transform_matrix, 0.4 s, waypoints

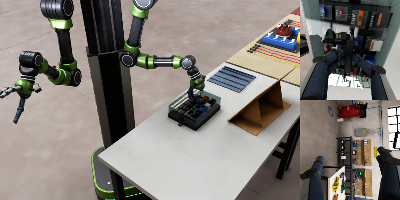R 503 -470 1258, 85 -49 -17, 15 -9 99, 126, tips 0 -75 146, 12 74 147, -12 74 147. L 250 446 926, -4 -2 -100, 83 56 -5, 9, tips 0 11 144, 12 -16 146, -12 -16 146. Base. Camera 1584 -133 1966, -79 18 -58, 25 97 -4
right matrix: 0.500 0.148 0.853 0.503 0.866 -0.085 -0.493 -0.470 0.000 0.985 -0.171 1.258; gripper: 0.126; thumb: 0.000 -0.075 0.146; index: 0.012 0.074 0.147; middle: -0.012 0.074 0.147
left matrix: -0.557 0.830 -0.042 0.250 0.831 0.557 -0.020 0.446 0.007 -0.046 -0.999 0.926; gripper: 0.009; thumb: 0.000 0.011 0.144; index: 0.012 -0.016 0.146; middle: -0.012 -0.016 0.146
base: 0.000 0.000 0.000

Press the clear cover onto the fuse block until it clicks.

right matrix: 0.500 0.149 0.853 0.503 0.866 -0.084 -0.493 -0.469 -0.002 0.985 -0.171 1.259
left matrix: -0.557 0.829 -0.058 0.249 0.831 0.555 -0.037 0.444 0.001 -0.069 -0.998 0.926; gripper: 0.000; thumb: 0.000 -0.013 0.131; index: 0.012 0.004 0.137; middle: -0.012 0.004 0.137
